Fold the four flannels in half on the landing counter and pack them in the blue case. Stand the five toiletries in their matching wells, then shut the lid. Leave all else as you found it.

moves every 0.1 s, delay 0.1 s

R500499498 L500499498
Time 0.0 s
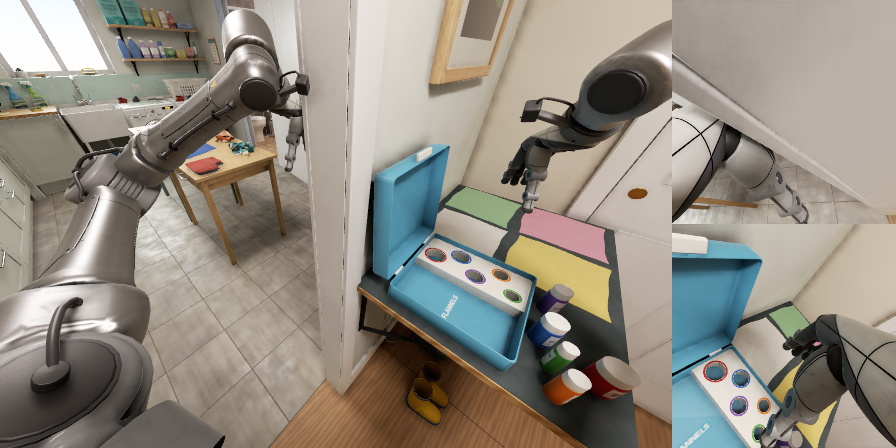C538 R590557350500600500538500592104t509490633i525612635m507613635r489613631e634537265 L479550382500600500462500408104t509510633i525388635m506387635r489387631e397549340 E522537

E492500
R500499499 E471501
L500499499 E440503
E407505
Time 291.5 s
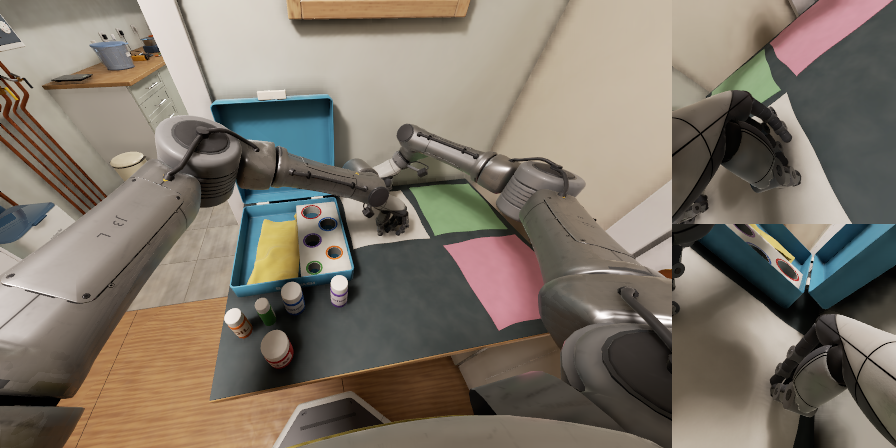C547 R534633410496600507400496492000t517538633i523548633m505547633r489552632e594569333 L539632367500600501401500483023t514474636i525420635m506449635r489448631e447545321 E488546

Rt501517494i499492496 Lt503476494i499507499m500503498r500493500
Rt501517494i499492496 Lt504468490i499512498m499505497
Rt501517494 Lt504470490i499510498m499505497
Rt501517495 Lt502481493
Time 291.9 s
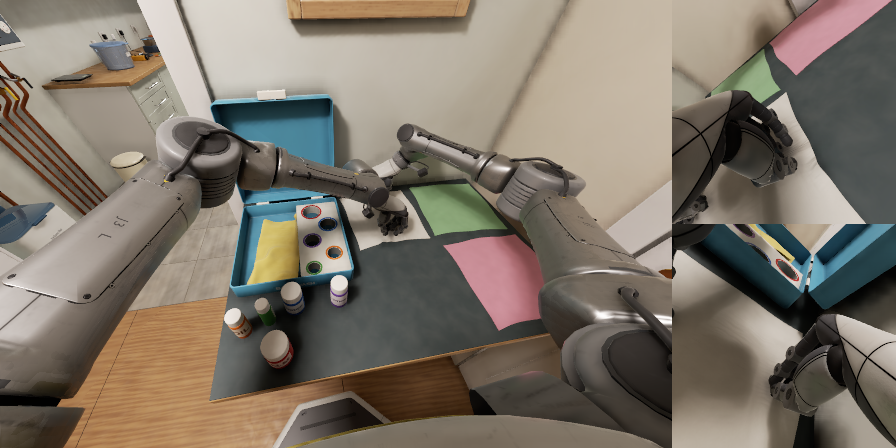C547 R533633410496600507400496492000t517538633i525547633m506547633r489552632e594569333 L539633367500600500401501483001t517457633i524428634m506451634r489441631e447545321 E488546

Rt501517495i497493497 Lt501487495m500504498
Rt501517495 L499502499500500499500t499494497
Rt501517494 Lt499493497i500503500r500501500
Rt501517494 Lt499493497
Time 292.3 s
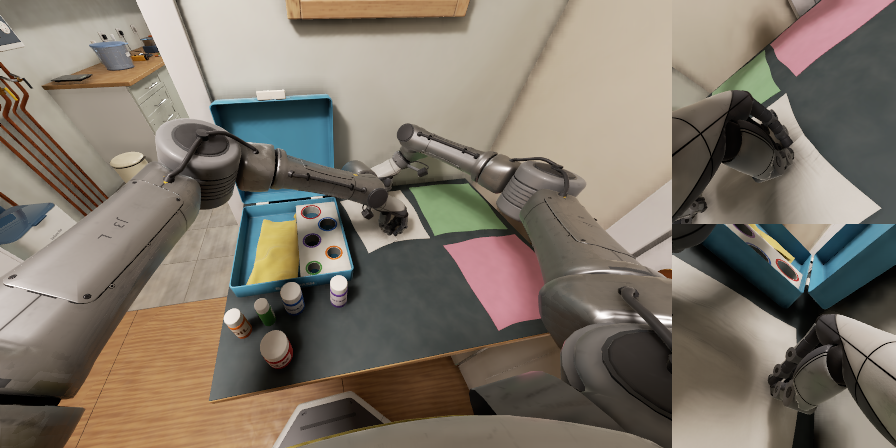C547 R533633410496600507400496492000t517539633i526547633m506547633r489552632e594569333 L539633367502600500401502483000t519447630i524431633m506453633r489441631e446546321 E488546

Rt501517494 Lt499493497
Rt501517494 Lt500493497i500503499
Rt501517494 Lt500493497
R498502499t501517494 L499501498t500493497
R498499499t501517494 L499498498t500493497
R498496499t501517494 L499494499t499493497
R498491498t501517494 L499490498t499493497
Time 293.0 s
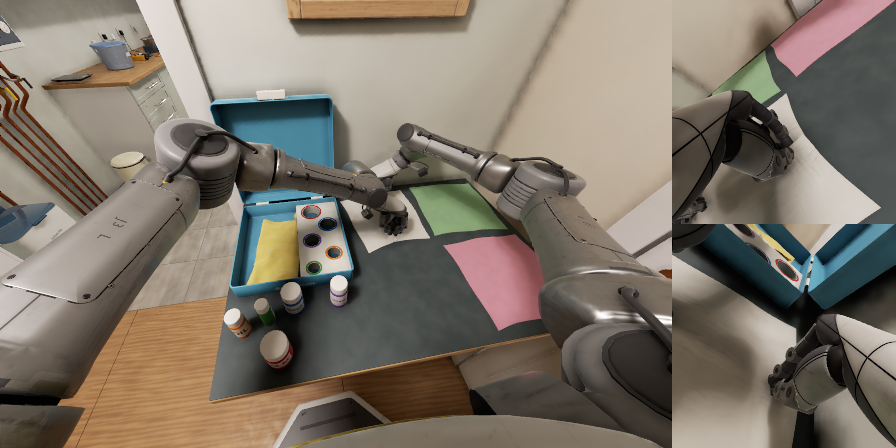C547 R533632410496600506400496491000t517540633i526547633m506547633r489552632e594568333 L539633367502600500401502483000t519447630i524431633m506453633r489442631e446546321 E488546

R499486497t501516494 L499487497t499494497
R500484498t501516494 L500485497t499494497r500501500
R500486499t501516494 L500486498t499494497
R499489499t501516494i497497498m500501499r500504500 L499489499t499494497
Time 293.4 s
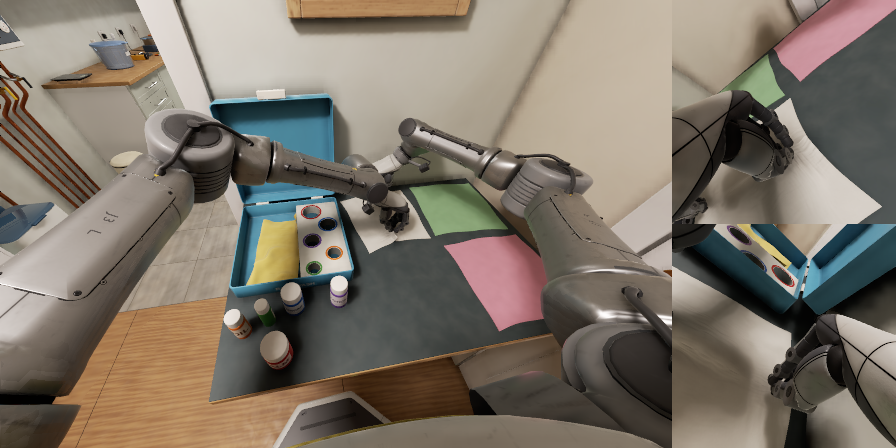C547 R533628409495600507400496491000t517540633i526547633m506548634r489552632e595566332 L539628366502600500401502483000t519446629i524431633m506453633r489443631e445542321 E488546

R498492499t501516494i497497498 L498493499t499494497
Rt501516494i497496497r500503500 L499496499t499494497
R499498498t500508497i498499499m500501500 Lt499494497
Rt500499500i500504501m501504501 Lt499494497
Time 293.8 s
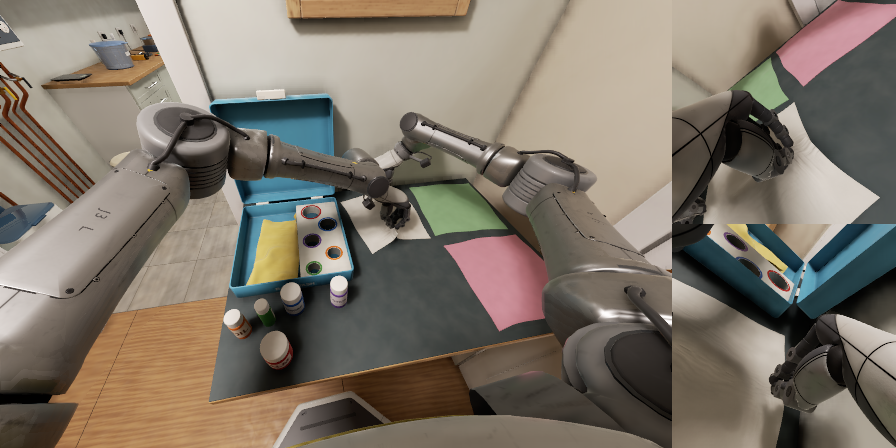C547 R533625409495600506400496491000t517541633i524549634m506550633r489555632e596565332 L539625366502600500401502483000t519446629i524431633m506453633r489443631e444541321 E488546

Rt500498500i501504501 Lt499494497
Rt499496500i502508502m501505502r500503500 L499499498t499494497
R499500498t498489501i503518504m500516503r500514501 Lt499494497
R499501498t497480501i503530503m500522501r500526501 L499499498t499494497
